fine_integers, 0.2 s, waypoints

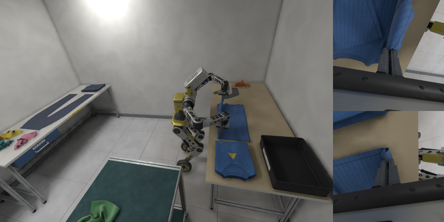R 369 -318 865, -20 0 -98, -98 1 20, 4. L 409 178 948, -5 0 -100, -100 0 5, 3. Base. Camera 287 -1529 1913, -28 80 -54, 96 25 -13
36852,-31818,86500,21073,-21279,-2134,447,40880,17831,94763,21911,-22018,-504,299,0,0,0

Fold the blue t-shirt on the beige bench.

37676,-31811,86300,20767,-20965,-2722,632,43068,17366,93763,21912,-22029,-507,0,66,1,0
